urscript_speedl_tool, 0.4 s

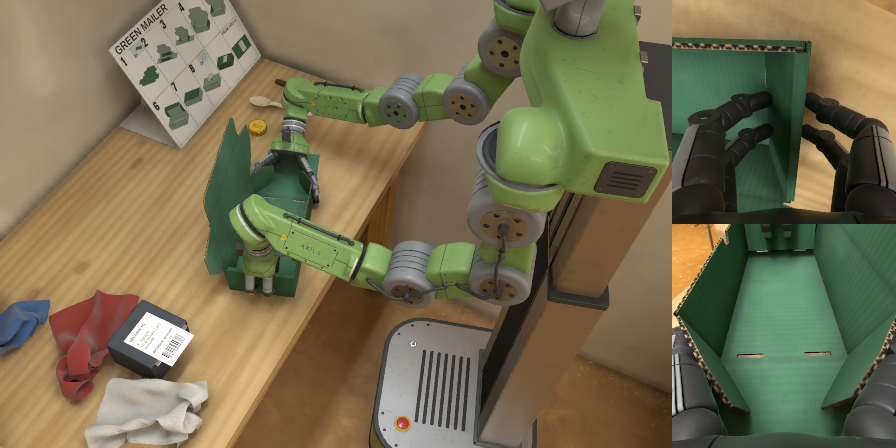R -98 1267 1076, -13 44 -89, -99 0 14, 126, tips 19 -80 142, 18 87 138, -18 79 143, -18 -80 143. L -124 1252 826, 1 99 15, -13 15 -98, 28, tips 18 25 145, 18 -19 144, -18 -18 145, -18 25 145. Base. Camera 2113, 2 79 61, 100 -2 0

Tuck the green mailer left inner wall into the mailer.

speedl(in_tool([0.000, 0.000, 0.000, 0.00, 0.00, 0.00]), a=5) # right
rq_move(0) # right
set_thumb([0.000, 0.000, 0.000]) # right
set_index([0.000, 0.003, -0.002]) # right
set_middle([0.000, 0.003, -0.002]) # right
set_ring([0.000, -0.003, -0.002]) # right
speedl(in_tool([0.001, 0.016, 0.021, -0.27, 0.01, 0.00]), a=5) # left
rq_move(252) # left
set_thumb([0.000, -0.021, -0.005]) # left
set_index([0.000, 0.023, -0.006]) # left
set_middle([0.000, 0.023, -0.006]) # left
set_ring([0.000, -0.023, -0.008]) # left
set_base([0.000, 0.000, 0.000])
